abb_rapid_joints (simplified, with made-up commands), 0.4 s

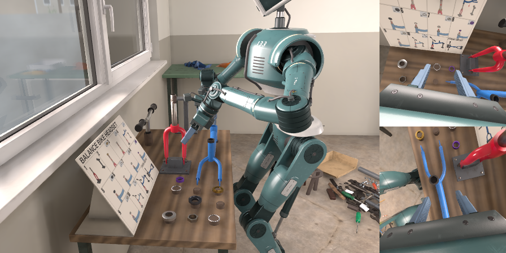R joints 30 39 -52 134 -126 93 -3, 309 -81 186, 8 33 -94, 97 -25 0, 62. L joints 53 62 -69 132 43 -68 -130, 433 186 228, 54 -20 -82, -35 -94 0, 59. Torso joints 393. Base. Camera 562 1264 662, -12 -93 -34, -99 14 -2
T_ROB_R: MoveAbsJ [30.3,39.1,-51.8,133.9,-126.1,92.6,-3.4], v10, fine, tool0;
T_ROB_R: g_MoveTo 61.9;
T_ROB_L: MoveAbsJ [52.7,62.3,-68.8,131.9,43.1,-67.8,-129.6], v10, fine, tool0;
T_ROB_L: g_MoveTo 58.5;
Set_torso [393.2];
Set_base [0.0,0.0,0.0];

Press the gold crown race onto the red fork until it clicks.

T_ROB_R: MoveAbsJ [29.6,38.1,-53.2,134.0,-128.1,92.5,-2.7], v20, fine, tool0;
T_ROB_L: MoveAbsJ [50.1,63.4,-69.7,133.3,39.3,-67.3,-126.6], v30, fine, tool0;
Set_base [-0.3,0.2,0.0];
